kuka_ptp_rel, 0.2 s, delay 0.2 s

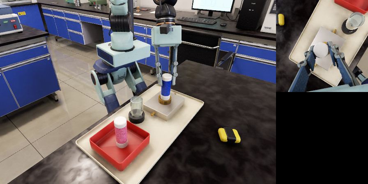R joints 42 16 36 115 -31 36 -132, 524 -128 130, 32 -20 -93, -54 -84 -1, 34. Torso joints 310. Camera 905 -546 445, -67 50 -55, 61 79 -1

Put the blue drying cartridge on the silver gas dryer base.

PTP_REL {A1 1.32, A2 0.92, A3 1.65, A4 0.36, A5 -2.18, A6 -0.33, A7 1.92}
GRIP(0.0)
